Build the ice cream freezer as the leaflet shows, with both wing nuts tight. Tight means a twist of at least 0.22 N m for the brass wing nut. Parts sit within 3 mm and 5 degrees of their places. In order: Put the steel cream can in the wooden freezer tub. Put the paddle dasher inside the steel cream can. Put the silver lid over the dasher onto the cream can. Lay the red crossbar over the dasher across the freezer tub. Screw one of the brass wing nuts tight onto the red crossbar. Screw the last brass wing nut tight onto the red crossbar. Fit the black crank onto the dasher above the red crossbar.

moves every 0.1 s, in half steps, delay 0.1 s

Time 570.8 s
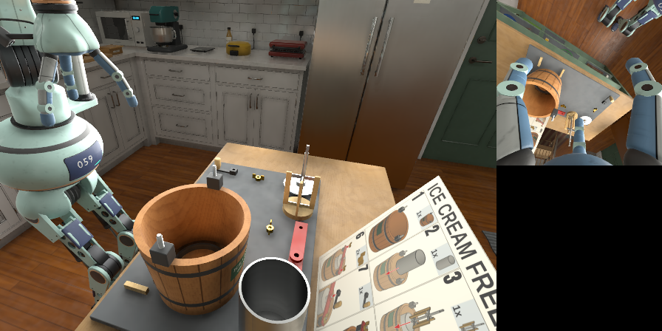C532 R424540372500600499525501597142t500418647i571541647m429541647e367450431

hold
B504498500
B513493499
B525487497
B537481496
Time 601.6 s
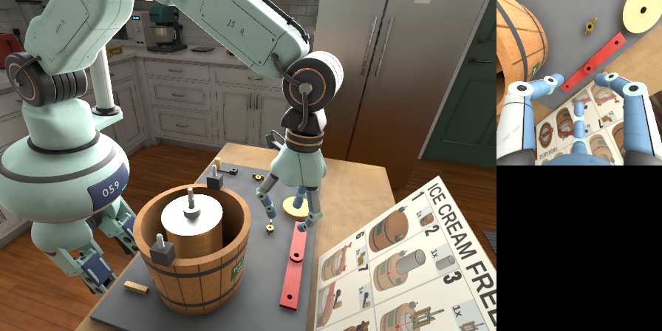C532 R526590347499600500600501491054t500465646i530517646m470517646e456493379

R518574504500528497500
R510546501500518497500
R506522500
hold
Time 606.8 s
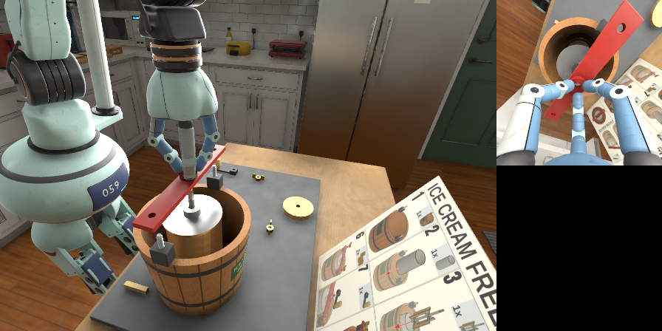C532 R479554337500600499597500477014t500483644i513508645m488505644e418456387

R500520500
R500518500
R500518500
R500518500
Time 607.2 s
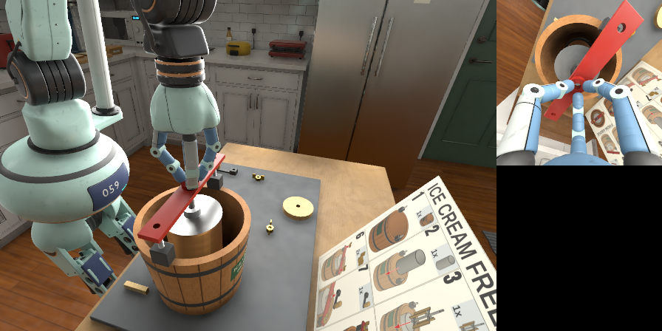C532 R479559337500600499598500478014t500483644i513508645m488505644e420457386

R500518500
R499518501
R499520501
R500516500
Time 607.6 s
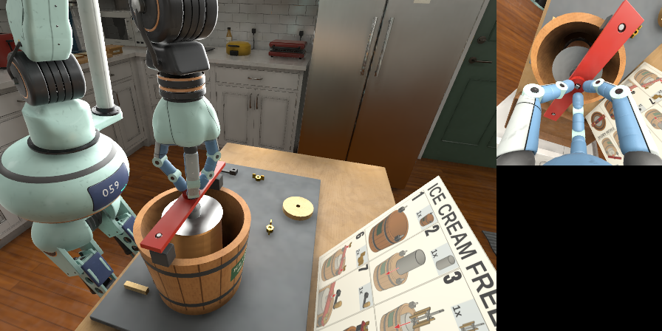C532 R479563337500600499598500479014t500483644i513508645m488505644e421458385

R500514500
hold
hold
hold
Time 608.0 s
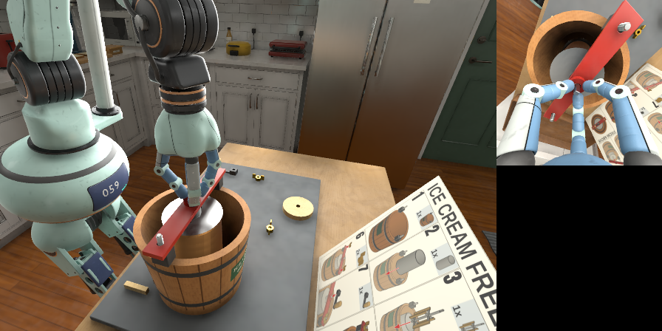C532 R479566337500600499598500479014t500483644i513508645m488505644e422459384

R499500499t500519489i476486481m525488481
Rt500506496i490494493m510496493
Rt500491501i508504500m492507500
R500498500t500486502i515508502m485511502
Rt500484503i517510503m482513503
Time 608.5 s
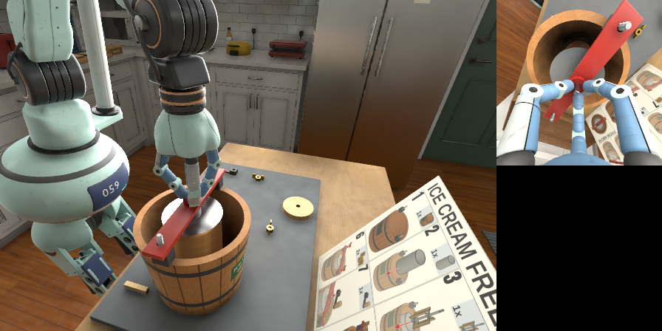C532 R479566337500600499598500478019t500480644i514508644m486507643e422459384

Rt500491502i511507503m488507503
Ri504502501m496503501
hold
R500492500t500501500
R500476500
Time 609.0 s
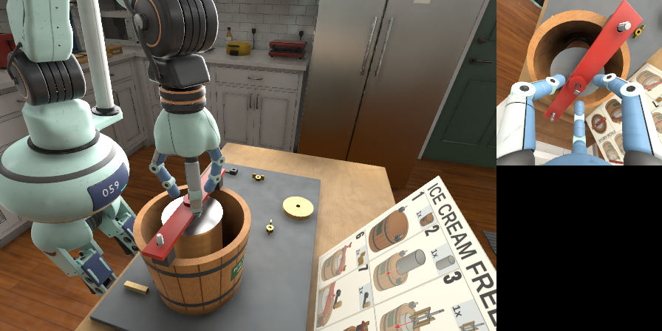C532 R479566337500600499598500479049t500467647i528516647m472517647e422459385

R501456504500496500500m500499500
R503440508500490500500
R508448525500484500500
R520464554501474501500
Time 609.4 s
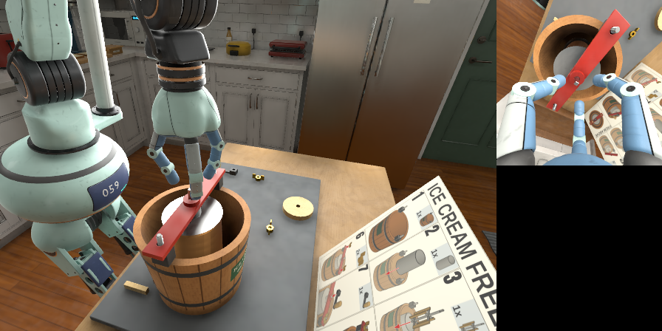C532 R480557338500600499598500482048t500468647i528516647m472516647e419457387

R528492582501464501500
R537518602500458500500
R538538612500454500500
R537548610503452500500
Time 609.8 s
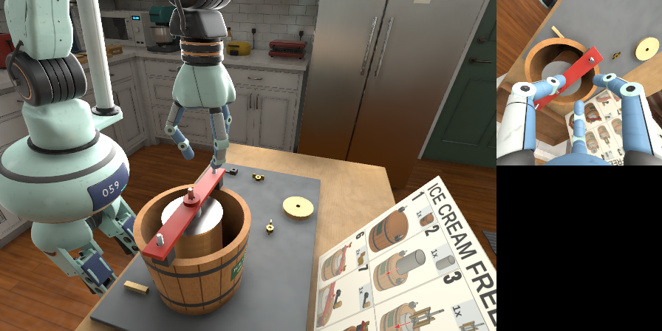C532 R487556357500600498599501511048t500468647i528516647m472516647e419455395

R538558609503450500500
R538564606503450500500
R535566603503452500500
R534570602501452499500
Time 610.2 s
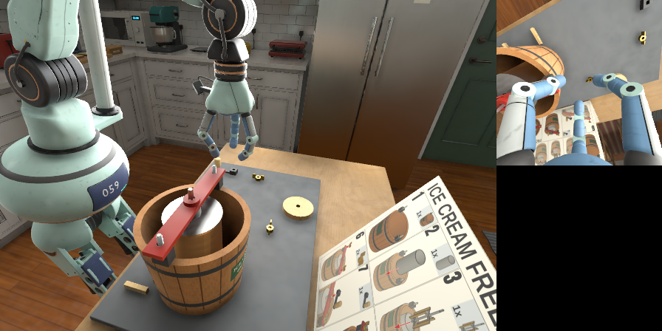C532 R494567377499600499591501542048t500468647i528516647m472516647e425457399

R534572596501452499500
R532576595503452500500
R532578595503452500500
R532580592503452497500
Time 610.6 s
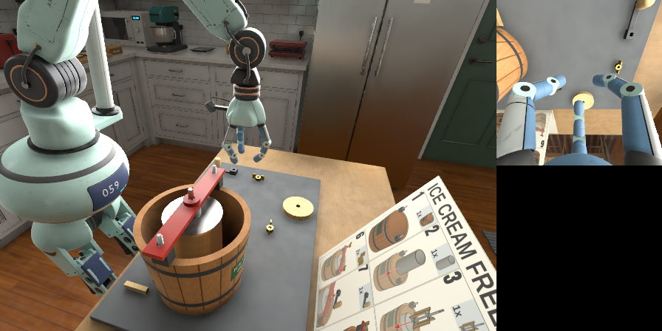C532 R501583400499600499569502573048t500468647i528516647m472516647e437464404

R531580588503454497500
R528572576501458499500
R521558558501468499500
R513542541501476499500
